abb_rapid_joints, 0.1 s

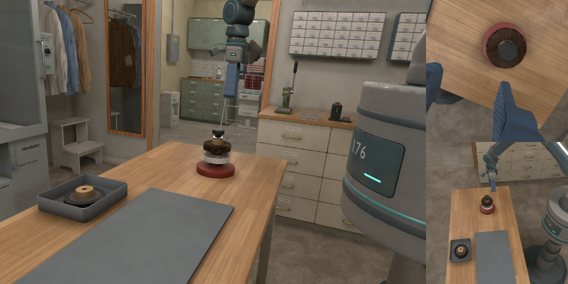R joints 57 45 95 -1 39 138, 348 -496 1103, -1 -1 -100, -25 -97 1, 60. Torso joints 433. Base. Camera 486 474 1202, -9 -96 -26, -100 7 7
MoveAbsJ [57.2,45.1,95.4,-0.7,39.2,138.0], vmax, fine, tool0;
g_MoveTo 60.4;
Set_torso [432.5];
Set_base [0.0,0.0,0.0];

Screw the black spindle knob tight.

Stop;
